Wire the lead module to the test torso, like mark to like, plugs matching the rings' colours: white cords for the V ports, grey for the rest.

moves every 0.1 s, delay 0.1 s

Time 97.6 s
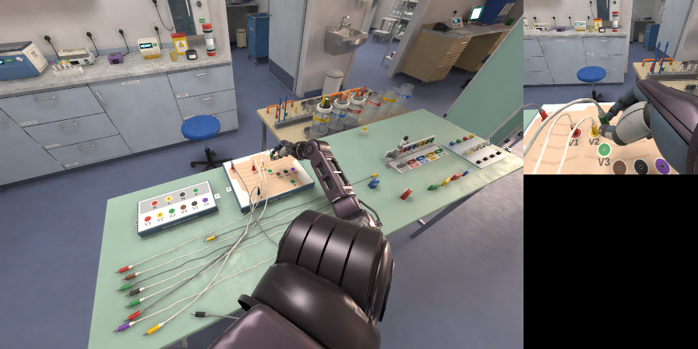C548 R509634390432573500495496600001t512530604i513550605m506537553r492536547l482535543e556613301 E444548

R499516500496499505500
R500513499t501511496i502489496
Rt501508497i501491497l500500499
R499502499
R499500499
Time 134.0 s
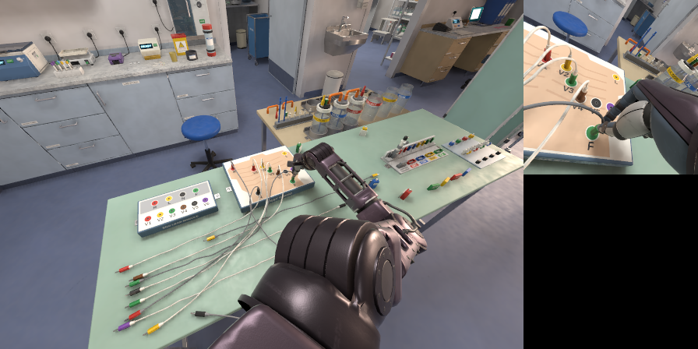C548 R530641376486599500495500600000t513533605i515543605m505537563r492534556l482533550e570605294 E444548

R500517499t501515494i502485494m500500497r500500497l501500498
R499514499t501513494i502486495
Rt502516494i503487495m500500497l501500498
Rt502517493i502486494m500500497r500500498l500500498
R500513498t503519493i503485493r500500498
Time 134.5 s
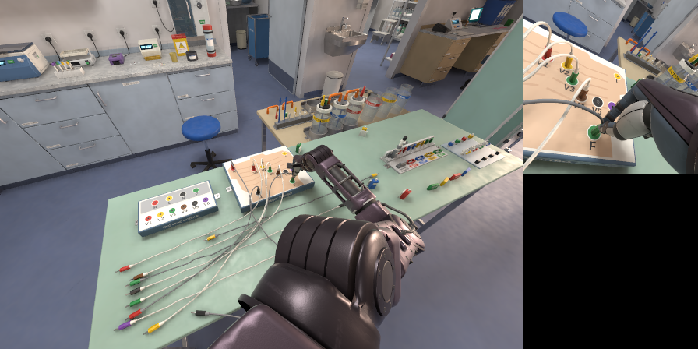C548 R530643377486599500495499600000t512533605i514541605m505537560r492534553l483533548e570606295 E444548

Rt503521492i503484492m500500498r500500498l500500498
Rt503521492i502483492m500500498r500501498l500501498
Rt504521491i503482491
Rt504522490i503481490m500501498r500501498
Rt504525490i504479489l500501499
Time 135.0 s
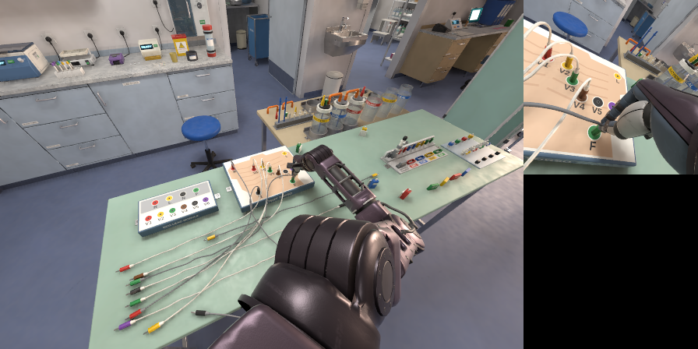C548 R530643377486599500495499600000t511535605i515540605m505537556r492534550l482534545e570606295 E444548

Rt504526489i504478488
R500508499t505527488i505477487m500500499r500501499l500501499
R500503499i505476486
R500502499t507516493i503485492m500500501r500500501l500499500
Rt506496500i499504500m500500503l500500502
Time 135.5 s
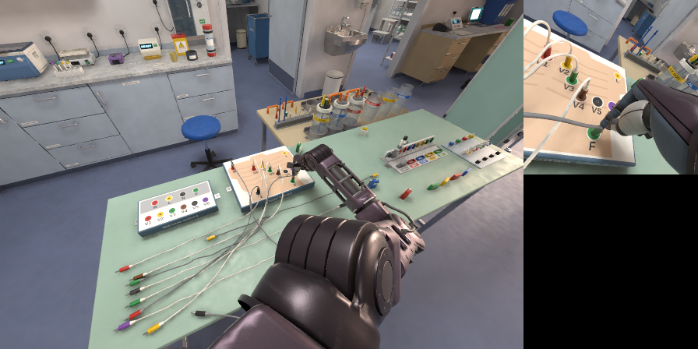C548 R530643376486599499495500600000t507543602i515535603m505538554r492535549l482535544e570606294 E444548

R499500494t505482503i497518503m500499505r500498506l500499503
Rt505480503i497520503r500499505
Ri497521503
Ri498516502m500500502r500500502l500500501
Rt502496501i500504501m500500502l500500501
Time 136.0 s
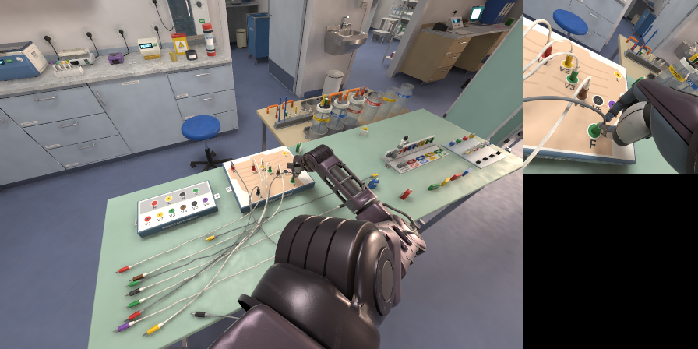C548 R530643375486599499495500600004t511528604i513552605m505537559r492534554l482534547e570606293 E444548

R499499500i500498500l500500501
R501492500i500496500l501499503
R504485500i500497500m500500501
R503478499502499497500
R502473499505498493500
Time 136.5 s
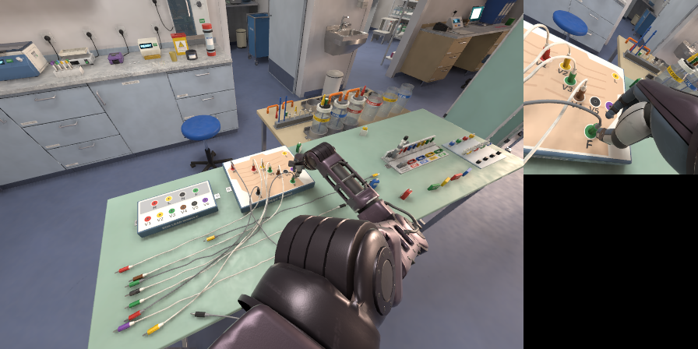C548 R532640375486599499495501600009t513524605i513555605m505537561r492534555l482533550e571604293 E444548

R512474498507496489500m500499501
R524479496507495487500
R535487492508495485500
R540495488507495484500
R541499483506494484500e513496468
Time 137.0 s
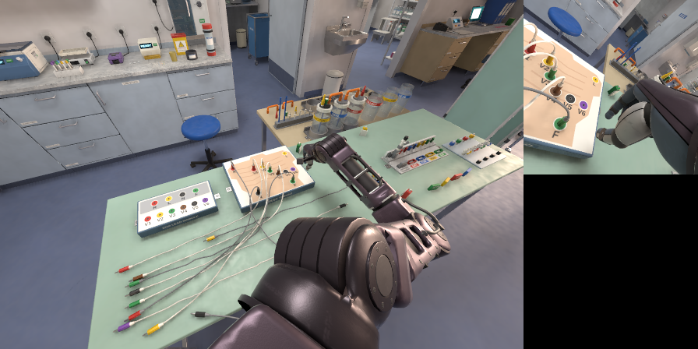C548 R542628374506599510487490599008t513524605i513554606m505536562r492534555l482533550e577599289 E444548

R539501479506494484500e504508463
R536505475505494483500e498515460
R533511473503495482500e493517460
R528521474502496482500e491515462
R521530475502496482500
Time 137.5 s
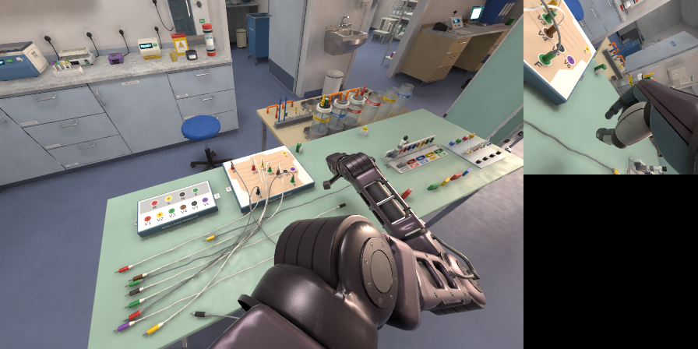C548 R564630363533592522473487595008t513524605i513554606m505536562r492534555l482533550e579603269 E444548

R514535478501496482500
R510536481500497482500
R507533485499498483500e488512486
R504527488499499485500e489510491
R501515493499500491500
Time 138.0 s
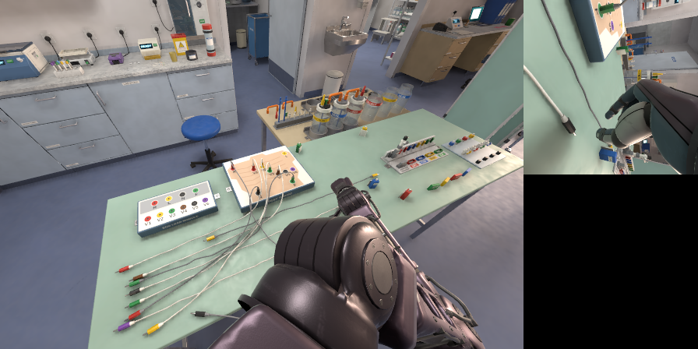C548 R574647352560576526464497593008t513524605i513554606m505536562r492534555l482533550e573609255 E444548

hold
R499501500500500499500
R499500500
hold
R499500499
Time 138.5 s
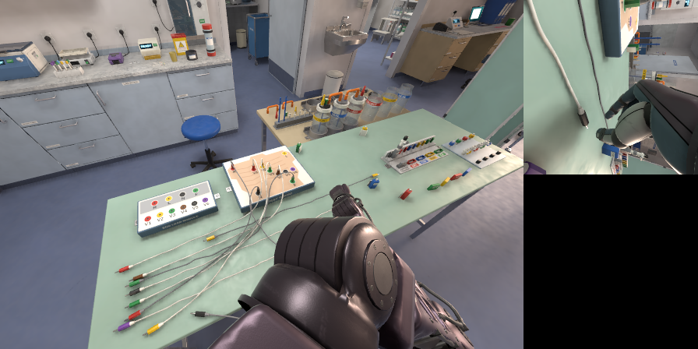C548 R574651350566571526464500593008t513524605i513554606m505536562r492534555l482533550e571611253 E444548

R500510500
R502521501500499500500
R501522501
R500516500
R499509499
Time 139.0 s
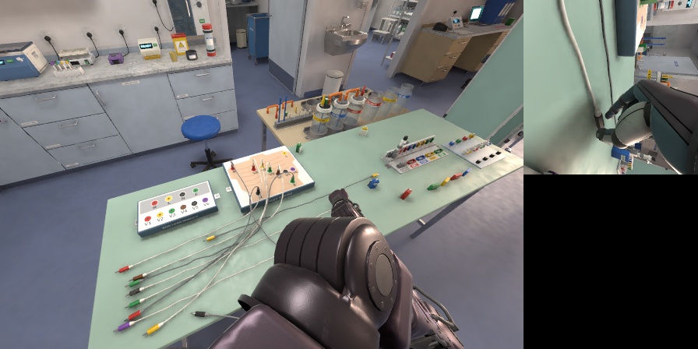C548 R575659350566571526463500593008t513524605i513554606m505536562r492534555l482533550e568613253 E444548

hold
Rt500501500
Rt501505500i501494500
hold
Rt501506500i501493500
Rt500505500i501492499
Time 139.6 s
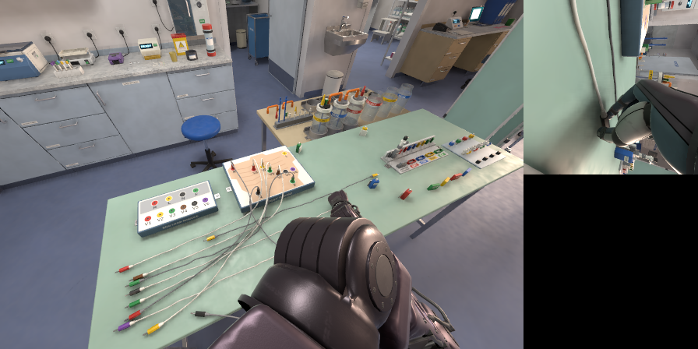C548 R575660351566571527463500593004t512527605i513552606m505536562r492534555l482533550e567614253 E444548

Rt500502500i501494499
Rt501505498i502492497m500500499l500500499
Rt501510496i502487495m500500498r500500498l500500498
Rt501512496i502487495m500500497
R499500500r500500497l501500498
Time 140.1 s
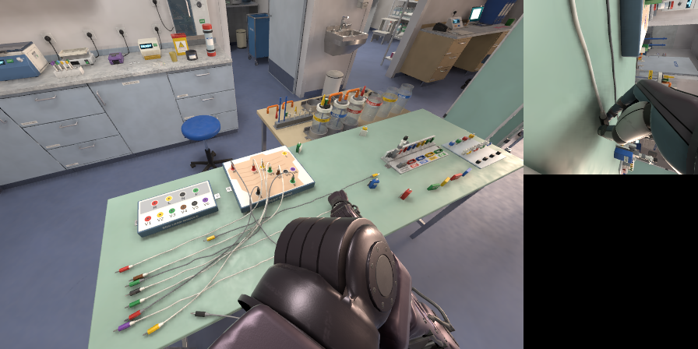C548 R575660351566571527463500593001t513529605i513549606m505536562r492534555l482533550e567614253 E444548

R499495500m500500497l501500498
R499489500r500500498
R499481500t501508497i501491497m500500497r500500498l500500498
R499476499t501505498i501494498r500500498l500500498
R499482500m500500498r500501498
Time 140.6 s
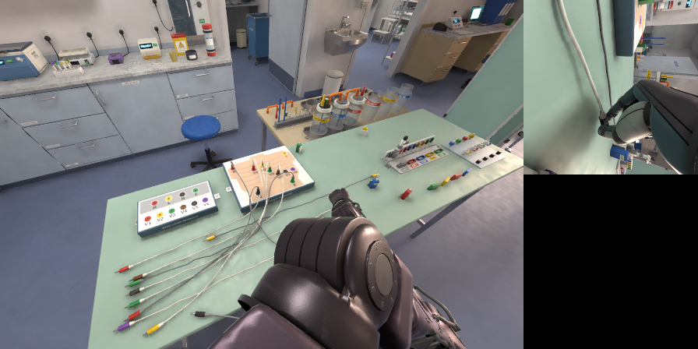C548 R575656350566571526463500593001t512529605i513549606m505537558r492533552l483533547e569613253 E444548

Rl500501499
hold
hold
R497493503501499505500t501509498i501493498m500500501r499501501l500500501
R495486507501497511500t501512497i501490497m500501499r499501499l500500499
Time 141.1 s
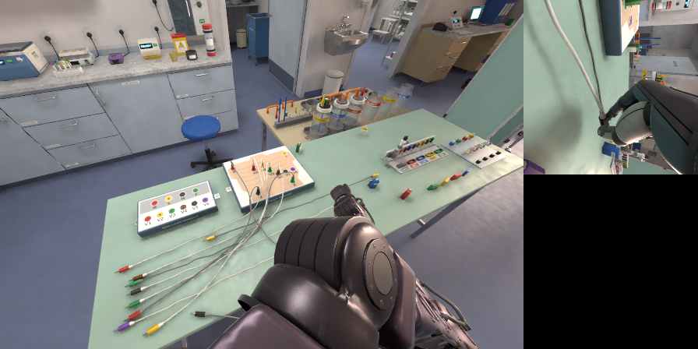C548 R575651351565571526463500593002t513528604i513549606m505537556r492534550l482534545e571611253 E444548

R494480511502497515500i502489497m500501498l500501499
R492477514502497517500i502488496r500501498e515484510
R491474516502497518500m500500498r500501498l500501499e509491512
R490473517502498519500t501511496m500500498l500500499e503498514
R488475518501499518500e498504516
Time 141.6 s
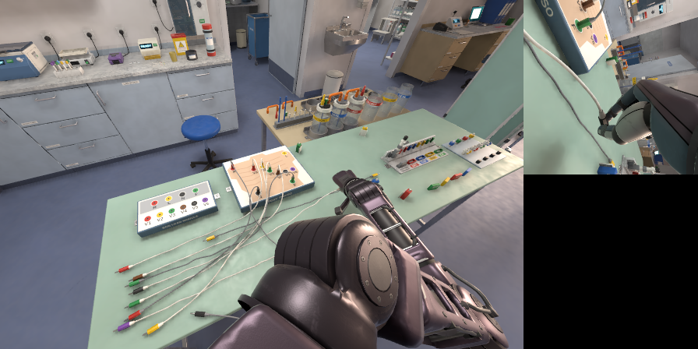C548 R571640358540586532460485590001t513529605i513549606m505538554r491536548l482535544e578603258 E444548

R486476520500500518500e498504520
R484481520500501518500
R481485521499501518500
R479489522498501519500
R477492522498502518500
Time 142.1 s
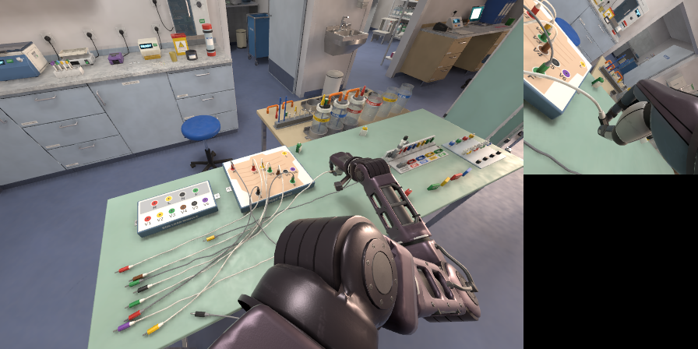C548 R562630369508595531468473591001t513529605i513548606m505538553r491536547l482535543e578604269 E444548

R476496521497502518500
R475499521496502517500
R475499521494502517500
R474500519493502517500e494498526
R473500517493502517500
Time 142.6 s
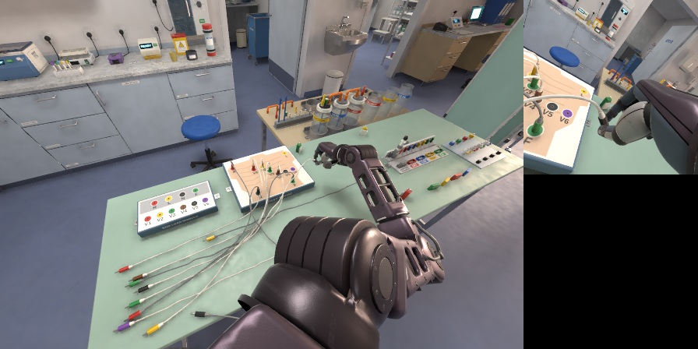C548 R549628380477595523481473594001t513529605i513548606m505538553r491536547l482535543e574606283 E444548

R472500515493501516500
R470500513492500516500
R470501511491500516500
R471504509490499515500
R473509507490498515500
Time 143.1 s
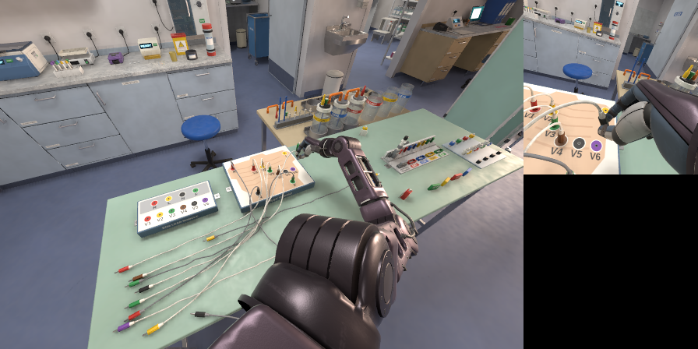C548 R533629388449586509489483598001t513529605i513548606m505538553r491536547l482535543e568607294 E444548

R481515505490498514500
R489520503490497514500
R495520501491497512500
R498517500493497509500t502513496
R500513500496499505500t502515495i502486495
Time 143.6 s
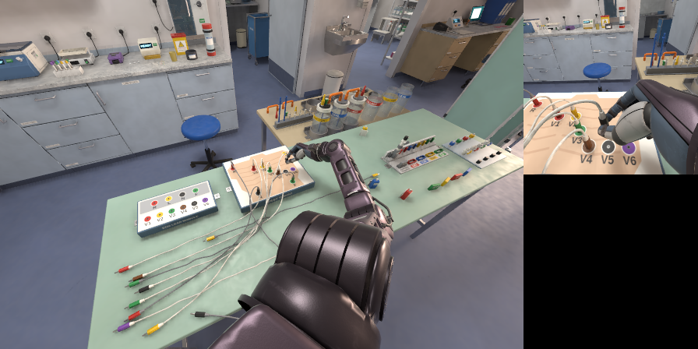C548 R525638389430570491487499599001t513529604i513548606m505538553r491536547l482535543e561608303 E444548

R500510499t502513496i502488496l500500499
Rt502512496i502489496
hold
Rt502511496
hold
R499501499
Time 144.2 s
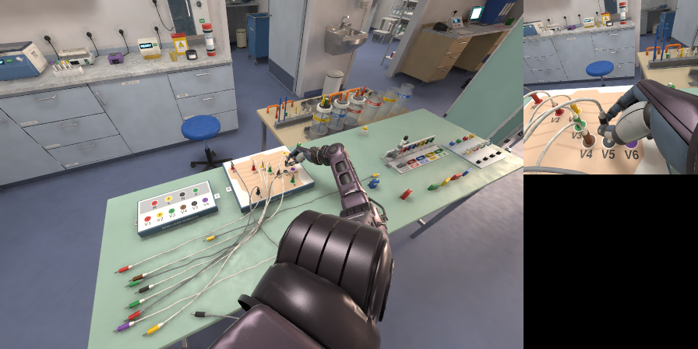C548 R525641389428568489486500599001t513530604i513549606m505538553r491536547l481535542e558609304 E444548

R499507499
R500513499
R500512499
R499509499
R499506499
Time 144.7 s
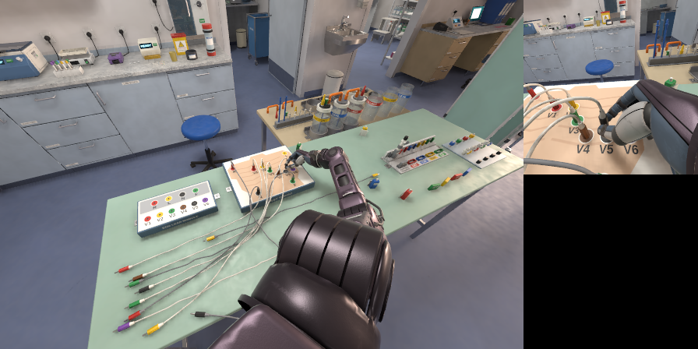C548 R525645389428568489486500599001t513529604i513549606m505538553r491536547l481535542e557610304 E444548

R499505499
R499504499
R499502499
hold
R499501499t501514495i502487495
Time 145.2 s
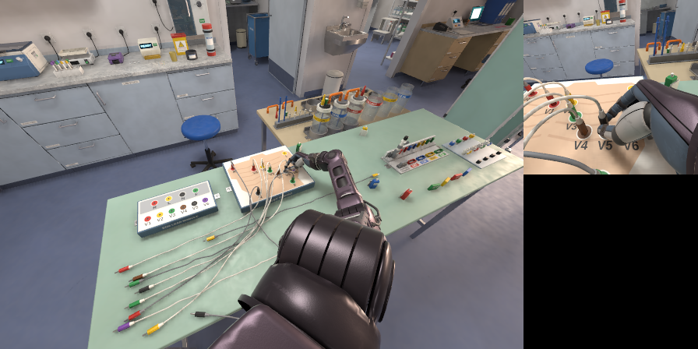C548 R525648389428568490486500599001t514529604i513549606m505538553r491536547l481535542e556611305 E444548

Rt501516494i502485494
Rt501518493i503483493
R499501499t502521491i504480491
R499504499t502523490i504478490
R498506499
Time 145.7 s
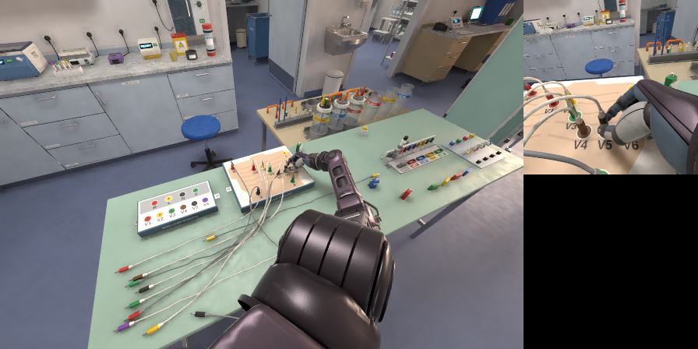C548 R525648389428568490486500599000t514530604i515548606m505538553r491536547l481535542e556611305 E444548

R498507499
R499506499
R499505499499500499500
hold
hold
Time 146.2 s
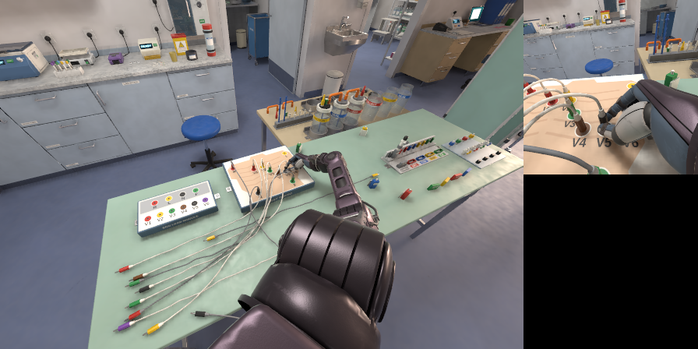C548 R525650389427568490486500599000t514530604i514548606m505538553r491536547l481535542e555611306 E444548

R498503499t501524489i504475488
R498501499t501519492i503480491
Rt500507498i501493498
Rt500499500i500501500
Rt500497500i500503500
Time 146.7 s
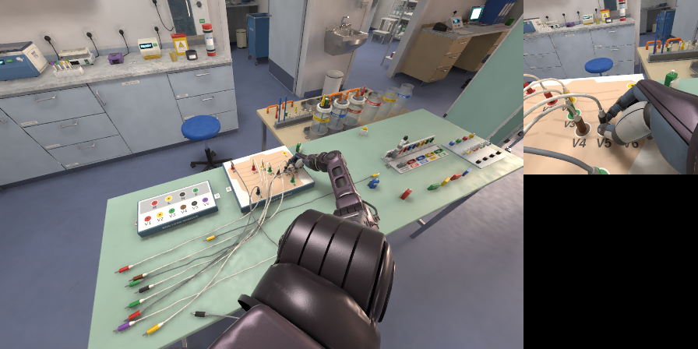C548 R525649389428568489486501599000t514530604i514549606m505538553r491536547l481535542e555611305 E444548

Rt500496500i499504500
hold
Ri500502500
Rt500499500i500502499m500499504r500500501l501498502
R499498499500500499500t499500500i500501499r500498505l501499504
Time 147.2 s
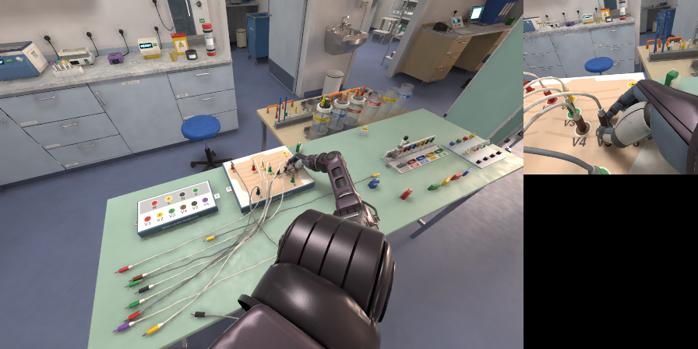C548 R525650389428568489486501599007t514526604i513553606m505538553r491536547l481535542e555611305 E444548

R498493499501499493500m500499507r500499504
R497487499502499486500t499500500i499500500l500500505
R497484499503500482500m500501503r500498503
R497485498503500482500m500500502r500498503l500499503
R496485499503500482500m500500502r500499503l500500501
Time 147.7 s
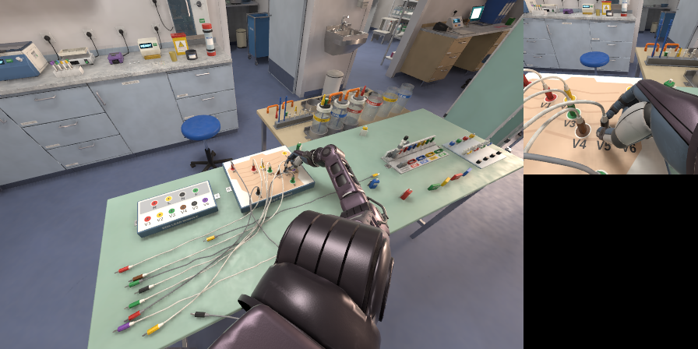C548 R525646389441580491486501599007t513526604i513554605m505536560r492534552l482533548e560608303 E444548

R496486499503500482500t499504500i500495500m500500502r500501502l501500501
R496488499503500483500
R496491499503500482500i501495500
R496495499502500482500t500504500i501495500
R496498499502500484500t500504500i500495500
